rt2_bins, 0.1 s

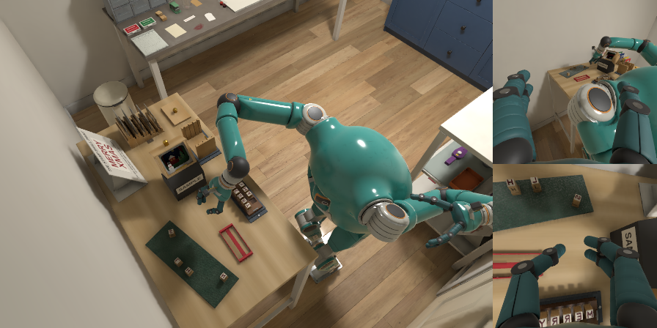R 571 -75 124, 57 -4 -82, 26 -94 22, 28, tips 0 -23 145, 12 22 146, -12 22 147. L 0 303 311, 94 -32 -9, -32 -95 -2, 126, tips 0 75 145, 12 -74 147, -12 -74 147. Base. Camera 597 513 1245, -17 -52 -84, -93 36 -3

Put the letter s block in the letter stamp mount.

0 128 128 128 128 128 128 200 128 128 128 128 128 128 128 128 128 128 128 128 128 128 128 0 128 128 128 128 128 128 128 128 128 128 128 126
